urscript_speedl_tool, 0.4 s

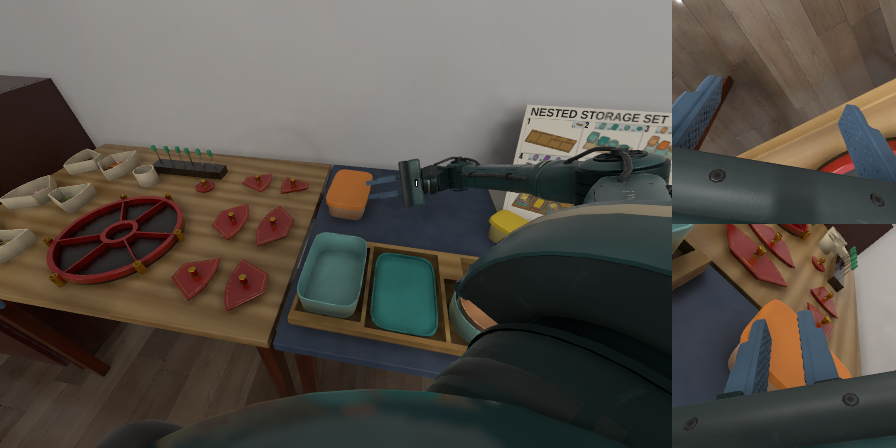R 91 407 562, -97 24 7, -17 -81 56, 23. L -588 442 216, 0 100 1, -58 -1 82, 93. Base. Head -35 43. Camera 517, 0 68 73, 100 0 0

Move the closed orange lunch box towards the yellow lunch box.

speedl(in_tool([-0.181, -0.016, -0.070, -0.04, -0.35, -1.10]), a=5) # right
rq_move(202) # right
speedl(in_tool([0.000, 0.000, 0.000, 0.00, 0.00, 0.00]), a=5) # left
rq_move(39) # left
set_base([0.000, 0.000, 0.000])
set_head([0.00, 0.00])
